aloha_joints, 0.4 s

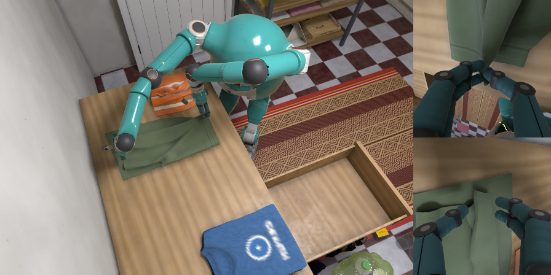R joints 110 41 -100 33 -93 98 -30, 641 -380 878, -20 -51 -84, -67 -55 49, 40, tips 0 -29 146, 12 28 146, -12 28 147. L joints 146 16 -101 101 -69 75 -24, 351 -85 912, 19 24 -95, -61 -73 -30, 0, tips 0 9 145, 12 -4 146, -12 -5 145. Torso joints 411. Base. Camera 1084 284 2103, -45 -22 -86, -40 92 -2
[2.554, 0.278, -1.764, 1.765, -1.200, 1.302, -0.427, 0.00, 0.000, 0.009, 0.145, 0.012, -0.004, 0.146, -0.012, -0.005, 0.145, 1.926, 0.710, -1.741, 0.570, -1.631, 1.712, -0.521, 0.32, 0.000, -0.029, 0.146, 0.012, 0.028, 0.146, -0.012, 0.028, 0.147, 0.411, 0.000, 0.000, 0.000]

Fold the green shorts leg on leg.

[2.554, 0.278, -1.763, 1.765, -1.200, 1.303, -0.427, 0.00, 0.000, -0.015, 0.130, 0.012, 0.014, 0.136, -0.012, 0.011, 0.137, 1.907, 0.702, -1.741, 0.560, -1.633, 1.693, -0.519, 0.32, 0.000, -0.029, 0.145, 0.012, 0.028, 0.146, -0.012, 0.028, 0.147, 0.411, 0.000, 0.000, 0.000]
